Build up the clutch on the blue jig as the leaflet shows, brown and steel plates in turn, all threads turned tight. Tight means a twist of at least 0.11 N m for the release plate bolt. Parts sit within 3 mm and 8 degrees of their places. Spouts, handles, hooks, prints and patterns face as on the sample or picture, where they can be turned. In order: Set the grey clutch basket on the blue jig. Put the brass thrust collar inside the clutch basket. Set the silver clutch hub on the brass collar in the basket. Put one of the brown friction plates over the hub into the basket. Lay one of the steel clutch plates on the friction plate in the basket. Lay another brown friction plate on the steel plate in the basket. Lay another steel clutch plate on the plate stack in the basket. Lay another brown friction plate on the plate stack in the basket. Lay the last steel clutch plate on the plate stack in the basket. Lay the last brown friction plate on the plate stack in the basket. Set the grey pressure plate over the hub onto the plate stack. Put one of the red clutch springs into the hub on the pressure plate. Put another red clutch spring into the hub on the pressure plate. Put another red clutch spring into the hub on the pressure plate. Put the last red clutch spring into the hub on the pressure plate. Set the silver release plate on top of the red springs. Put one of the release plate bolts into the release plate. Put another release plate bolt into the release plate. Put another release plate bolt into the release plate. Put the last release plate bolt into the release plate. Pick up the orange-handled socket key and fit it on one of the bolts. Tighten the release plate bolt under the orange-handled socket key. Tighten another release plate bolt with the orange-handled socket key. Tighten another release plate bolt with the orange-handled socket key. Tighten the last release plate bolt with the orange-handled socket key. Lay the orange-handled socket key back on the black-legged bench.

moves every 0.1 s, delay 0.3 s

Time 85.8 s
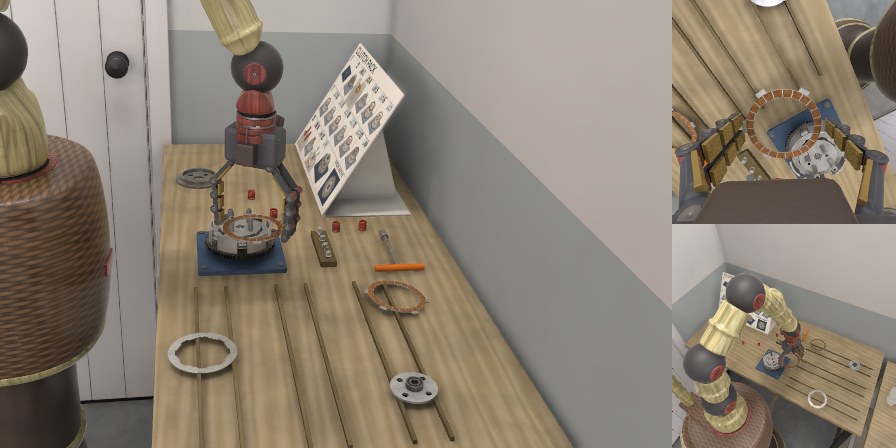C526 R474651562499600499405500531114e417494562

R491517522
R495524510502501500500
R499524503
R500519500
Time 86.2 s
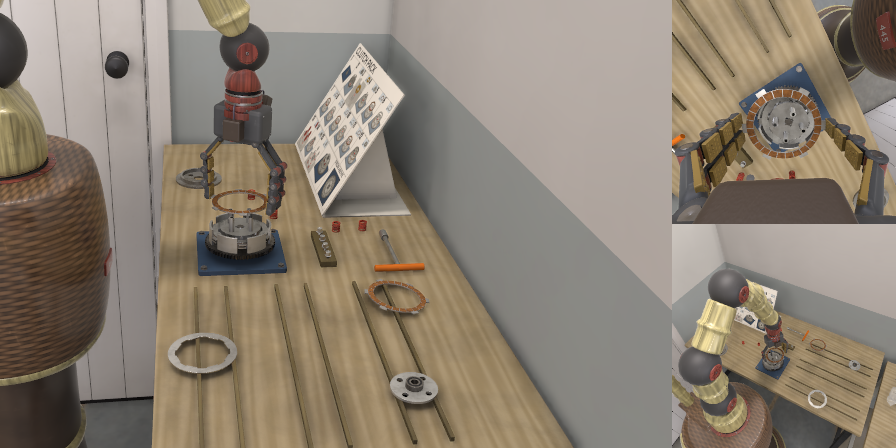C526 R468653580499600499406499533114e417495569

R499511499
R499504499
hold
hold
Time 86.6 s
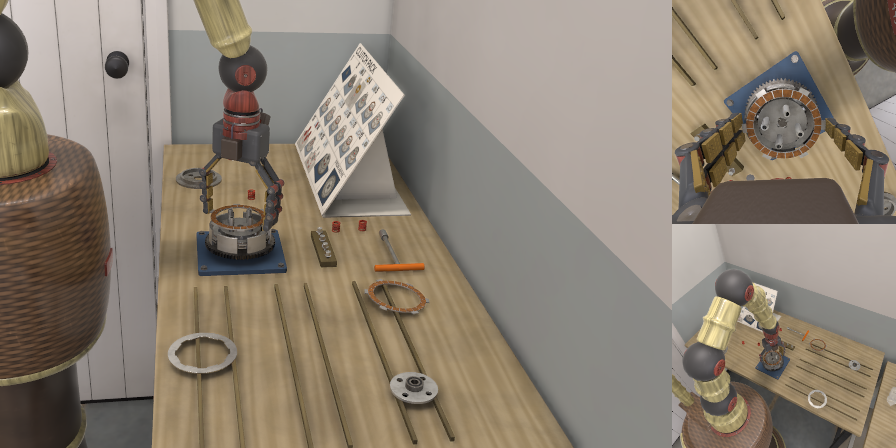C526 R468662582499600500406499534114e422500571

hold
hold
hold
R499499498
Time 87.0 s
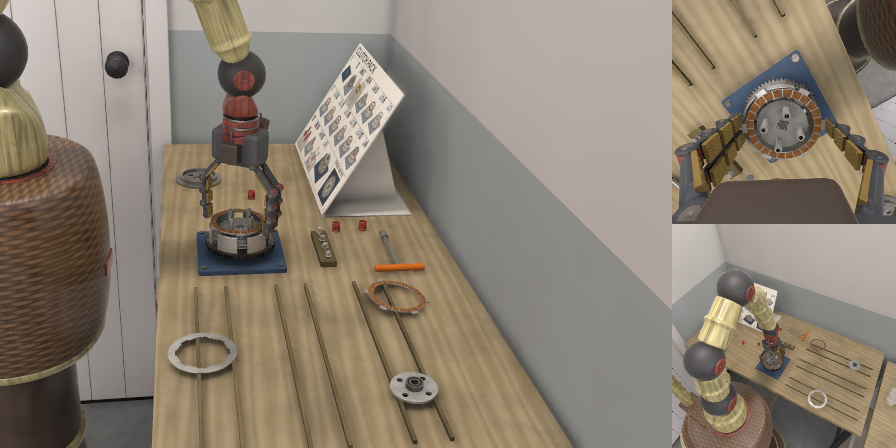C526 R468663582499600500406499534114e423500571

R499499497
hold
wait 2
R500499500
hold
